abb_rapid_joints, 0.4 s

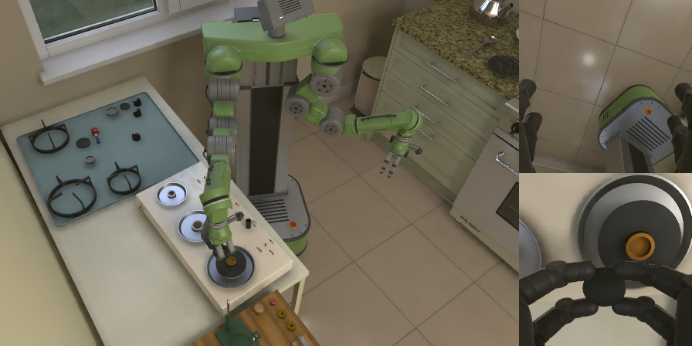R joints 10 55 45 16 112 156 79, 661 -298 948, -1 -1 -100, 92 40 -1, 14, tips 19 -16 129, 18 14 129, -18 13 129, -18 -15 129. L joints 65 -35 85 63 61 -149 128, 228 515 750, 0 0 -100, 66 -75 -1, 126, tips 18 74 147, 18 -74 147, -18 -74 147, -18 74 147. Torso joints 546. Base. Camera 1468 -354 2235, -64 14 -75, 18 98 3
T_ROB_R: MoveAbsJ [9.7,55.3,44.6,15.8,112.4,156.1,79.3], vmax, fine, tool0;
T_ROB_R: g_MoveTo 13.7;
T_ROB_R: Set_thumb [18.9,-15.6,128.9];
T_ROB_R: Set_index [18.4,14.1,128.9];
T_ROB_R: Set_middle [-18.4,13.1,128.9];
T_ROB_R: Set_ring [-18.4,-14.7,129.0];
T_ROB_L: MoveAbsJ [65.1,-35.3,85.3,63.4,61.0,-149.3,127.7], vmax, fine, tool0;
T_ROB_L: g_MoveTo 126.1;
T_ROB_L: Set_thumb [18.4,74.0,146.6];
T_ROB_L: Set_index [18.4,-74.1,146.5];
T_ROB_L: Set_middle [-18.4,-74.1,146.5];
T_ROB_L: Set_ring [-18.4,74.1,146.5];
Set_torso [545.8];
Set_base [0.0,0.0,0.0];

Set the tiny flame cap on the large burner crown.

T_ROB_R: MoveAbsJ [6.1,61.8,32.6,20.1,116.6,151.5,87.0], vmax, fine, tool0;
T_ROB_R: g_MoveTo 0.0;
T_ROB_R: Set_thumb [18.7,-10.8,126.3];
T_ROB_R: Set_index [18.4,3.7,123.8];
T_ROB_R: Set_middle [-18.4,3.4,123.9];
T_ROB_R: Set_ring [-18.4,-2.2,122.3];
T_ROB_L: MoveAbsJ [65.2,-35.6,85.9,63.2,61.4,-149.7,128.0], vmax, fine, tool0;
Set_torso [543.8];
Set_base [0.1,0.0,0.0];
